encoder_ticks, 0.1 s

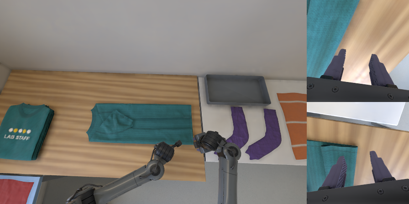R joints -17 -1 14 106 -68 -86 -54, 291 -252 89, 1 1 -100, -95 -32 -1, 50. L joints -2 5 -64 95 34 -89 138, 239 -44 89, 2 0 -100, -95 -32 -2, 50. Torso joints 628. Base. Head 2 69. Camera 216 2 936, 36 1 -93, 3 -100 0
1852,2040,2204,3254,1280,1071,1431,50,2028,2105,1321,3128,2437,1033,3624,50,628,0,0,2048,2070,2830

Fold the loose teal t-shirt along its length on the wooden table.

1841,2036,2209,3260,1278,1070,1416,50,2026,2089,1290,3111,2454,1039,3649,50,629,0,0,2048,2070,2830
